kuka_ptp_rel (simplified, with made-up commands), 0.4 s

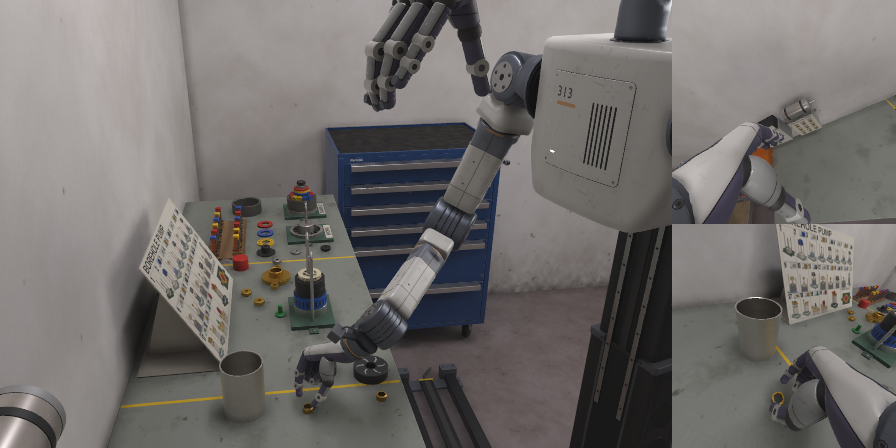R joints 12 18 -43 79 -24 -69 127, 533 -202 836, 41 16 -90, 38 -93 0, 18, tips 15 24 125, 15 69 125, 7 43 75, -10 40 66, -22 39 60. L joints 117 45 -76 101 85 -98 55, 530 191 1496, 0 0 -100, -100 0 0, 96, tips 15 12 123, 21 -106 124, 4 -106 125, -13 -107 122, -28 -104 102. Torso joints 915. Base. Camera 823 665 1589, -35 -85 -39, -92 38 -1

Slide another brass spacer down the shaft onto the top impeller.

R: PTP_REL {A1 0.12, A2 -1.18, A3 -0.17, A4 -3.82, A5 -1.36, A6 2.54, A7 1.66}
R: GRIP(17.8)
L: PTP_REL {A1 0.02, A2 0.00, A3 0.01, A4 0.06, A5 0.02, A6 -0.02, A7 0.05}
